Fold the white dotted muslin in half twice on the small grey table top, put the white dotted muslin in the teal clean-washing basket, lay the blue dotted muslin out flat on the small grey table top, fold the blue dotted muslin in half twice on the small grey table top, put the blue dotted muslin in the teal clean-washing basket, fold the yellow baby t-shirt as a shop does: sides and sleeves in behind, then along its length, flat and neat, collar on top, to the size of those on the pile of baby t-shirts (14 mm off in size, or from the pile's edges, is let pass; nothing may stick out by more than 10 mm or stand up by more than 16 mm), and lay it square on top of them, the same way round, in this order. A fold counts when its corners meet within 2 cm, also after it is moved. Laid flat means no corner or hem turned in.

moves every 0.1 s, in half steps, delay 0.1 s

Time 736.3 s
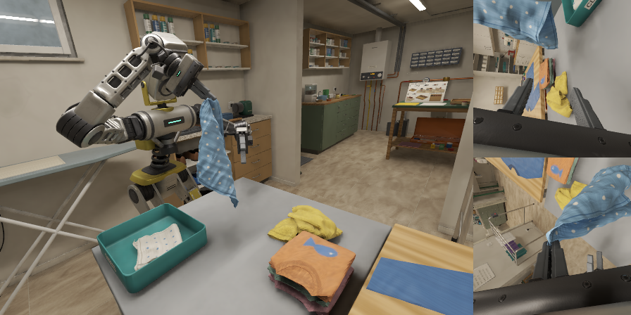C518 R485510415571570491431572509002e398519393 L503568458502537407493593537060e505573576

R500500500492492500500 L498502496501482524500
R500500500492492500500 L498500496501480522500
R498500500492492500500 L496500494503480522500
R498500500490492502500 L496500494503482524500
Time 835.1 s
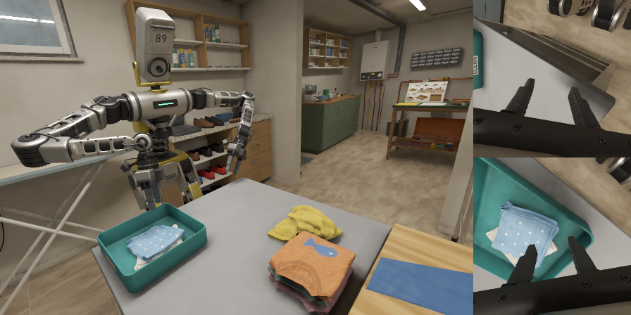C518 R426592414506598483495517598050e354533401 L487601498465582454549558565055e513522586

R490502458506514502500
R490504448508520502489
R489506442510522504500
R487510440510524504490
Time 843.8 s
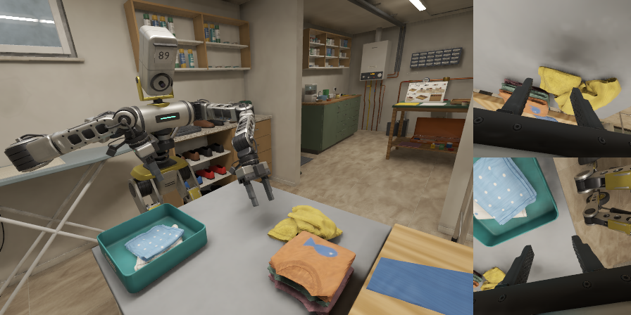C518 R428572424521597515441500581062e349538400 L519596412527584454578509562061e508534507

R500518500e502528498 L500518500e500524500
hold
hold
hold
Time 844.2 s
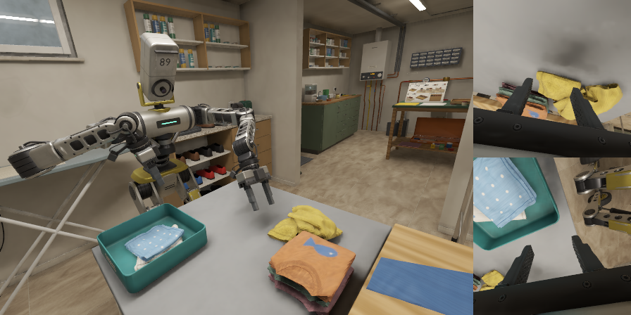C518 R428574424521597515441500581062e350542400 L519598412527584454578509562061e509537507

hold
hold
L502504494500498498497
L503508488502496496492
L503510482502496494500
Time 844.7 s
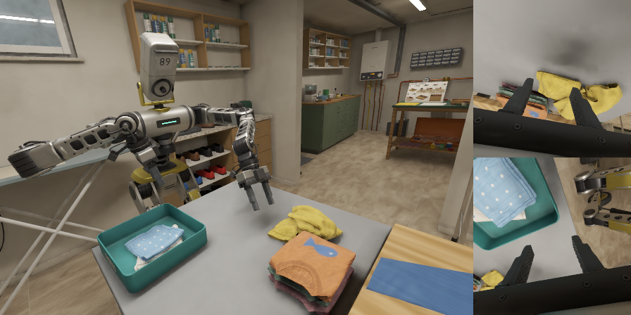C518 R428574424521597515441500581062e350542400 L519599410529584454577508563053e507538506

L503512476500496492496
L505514472500494492500
L507514472502494492495
L507514472502494490500
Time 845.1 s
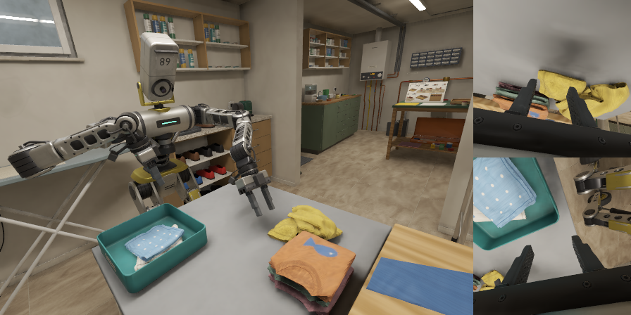C518 R428574424521597515441500581062e350542400 L520601405534583456575504566044e501540499

L507516474500494490496
L507516472500494492500
L507518474502494494500
L505522478502496494500
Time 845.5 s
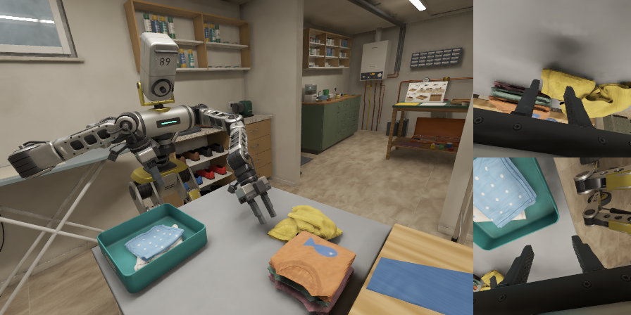C518 R428574424521597515441500581062e350542400 L522605399542581459572498569040e492544491

L505526482500498496496
L505528486
L503526488
L502522492
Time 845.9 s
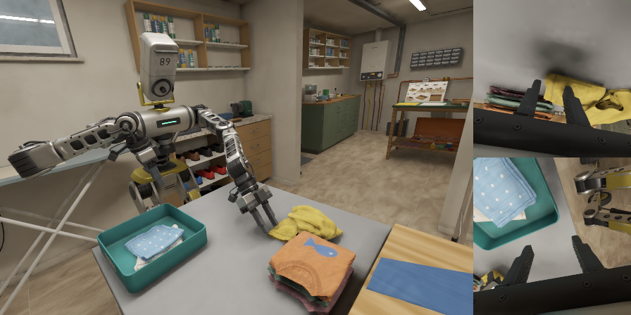C518 R428574424521597515441500581062e350542400 L523610396544580459571497570036e481550486

L500518496
hold
L500504500
hold
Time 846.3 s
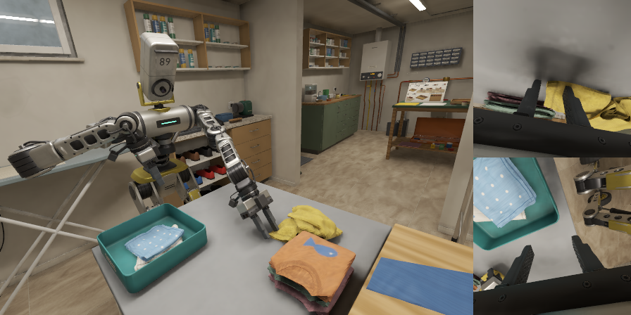C518 R428574424521597515441500581062e350542400 L523613395544580459571497570036e476552484

hold
hold
L502504502500500500496e512502503
L502504504500500500491e518500505
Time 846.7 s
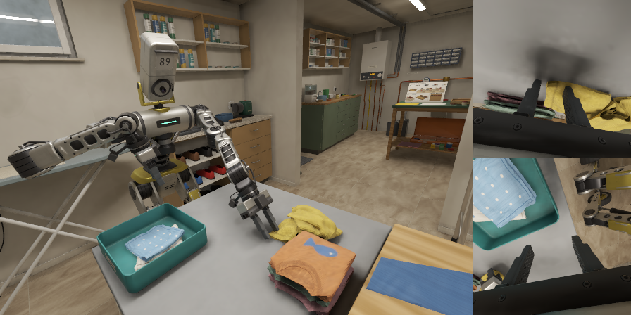C518 R428574424521597515441500581062e350542400 L523613395544580459572496570032e476552484

L504504504e518500503
L504504504502498500493
L504504506
L502504506500498500497
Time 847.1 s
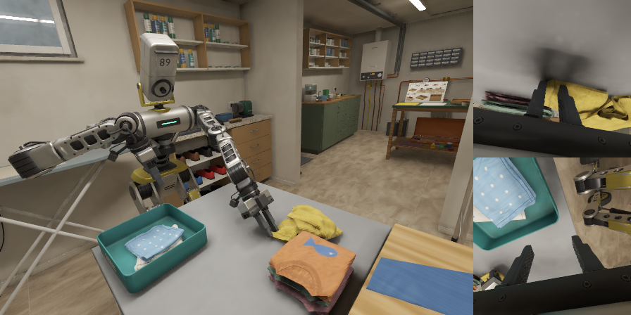C518 R428574424521597515441500581062e350542400 L523613396545580460571496570020e478552485

L504504506
L504504506502500502495
L504504506
L504504506500500500497
